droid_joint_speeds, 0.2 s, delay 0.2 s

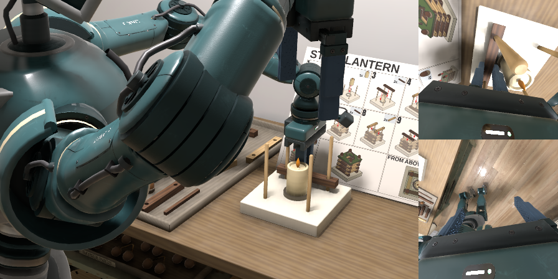R joints 159 55 -114 102 -45 115 -131, 312 -279 506, 0 0 -100, 0 -100 0, 110. L joints 89 37 -114 65 100 -68 -22, 567 294 65, -1 0 -100, -74 -67 0, 19. Torso joints 444. Base. Camera 17 -953 799, 23 87 -44, 96 -26 -1

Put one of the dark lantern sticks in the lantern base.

[0.00, -0.01, 0.00, -0.01, 0.00, 0.00, 0.00, 0.00, 0.00, 0.00, 0.00, -0.01, 0.00, 0.00, -0.01, 1.00, 0.000, 0.000, 0.000, 0.00]
